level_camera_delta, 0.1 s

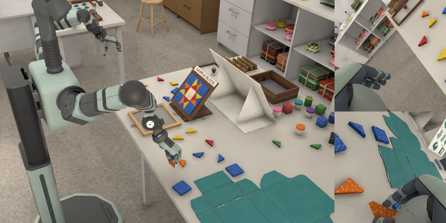R 29 1022 1102, 1 100 1, 88 0 -48, 9, tips 13 23 104, 13 53 106, 6 36 58, -8 34 52. L -306 878 1830, -1 100 0, -79 -1 -62, 81, tips 13 10 103, 18 -89 104, 3 -89 105, -11 -90 102. Base. Camera 1929, 0 57 82, 100 0 0

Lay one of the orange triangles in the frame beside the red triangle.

R481491545500473500491t500505499i500496499m500500500r500500501 L500500501500500500500 B500500500
